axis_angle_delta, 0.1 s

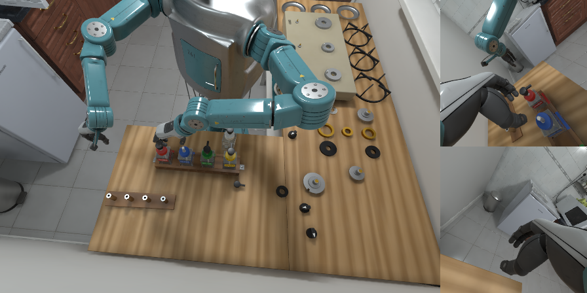R 610 -147 127, 0 0 -100, 30 -95 0, 42, tips 15 18 124, 24 75 125, 7 75 125. L 468 142 227, 0 0 -100, -59 81 0, 42, tips 15 -18 125, 24 -75 125, 7 -75 126. Base. Camera 641 466 893, -35 -25 -90, -59 80 1

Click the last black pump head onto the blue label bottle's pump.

right position: 0.0 0.0 0.0; gripper: 4.1; thumb: 0.0 0.0 0.0; middle: 0.0 -0.1 0.0
left position: 0.0 0.0 0.0; gripper: 4.1; index: 0.0 0.0 0.0; middle: 0.0 0.0 0.0
base: -0.9 0.3 5.1
